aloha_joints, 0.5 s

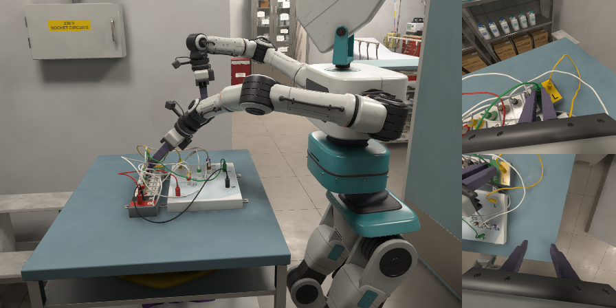R joints 124 55 -111 91 -68 102 -144, 446 -334 171, -9 0 -100, -4 -100 0, 60. L joints 102 -9 -117 64 -108 44 -111, 642 -151 56, 63 -28 -72, -38 -92 3, 12. Torso joints 334. Base. Camera 530 1158 523, -11 -94 -32, -99 12 -2
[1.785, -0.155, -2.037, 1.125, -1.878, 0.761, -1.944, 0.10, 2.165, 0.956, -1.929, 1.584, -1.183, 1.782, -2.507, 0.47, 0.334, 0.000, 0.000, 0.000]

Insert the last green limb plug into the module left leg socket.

[1.789, -0.160, -2.016, 1.101, -1.824, 0.783, -2.002, 0.00, 2.167, 0.957, -1.928, 1.585, -1.182, 1.784, -2.506, 0.47, 0.334, 0.000, 0.000, 0.000]
